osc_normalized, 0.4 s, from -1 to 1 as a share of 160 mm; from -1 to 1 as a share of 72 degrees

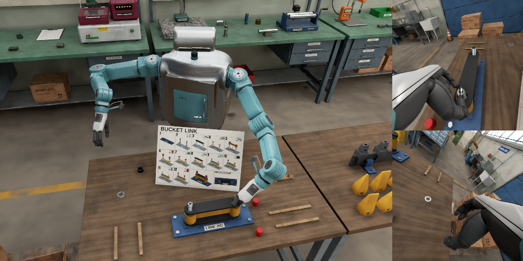R 519 -317 201, 1 0 -100, 100 9 1, 57, tips 15 11 124, 24 83 126, 7 83 125. L 608 376 136, -27 -37 -89, -93 34 14, 17, tips 17 -24 106, 17 -69 108, 6 -44 67. Base. Camera 1408 439 1118, -75 -24 -62, -31 95 2

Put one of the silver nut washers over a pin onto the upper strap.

[0.000, 0.000, 0.000, 0.000, 0.000, 0.000, -0.19, 0.000, 0.000, 0.000, 0.000, 0.000, 0.000, 0.000, 0.000, 0.000, -0.001, 0.000, 0.021, 0.000, 0.000, 0.000, 0.74, 0.000, 0.000, 0.000, 0.000, 0.000, 0.000, 0.000, -0.007, -0.021, 0.000, 0.000, 0.000]
